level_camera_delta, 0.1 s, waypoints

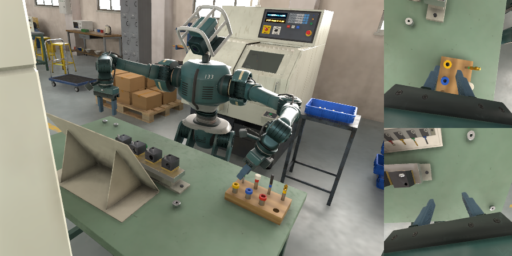R -370 449 1143, -1 100 0, -91 -1 42, 66. L 212 507 765, -34 91 23, 62 4 78, 40. Base. Camera 631, 2 41 91, 100 -6 0

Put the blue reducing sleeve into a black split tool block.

R500500500501500498500 L518516484503495499500 B500500500
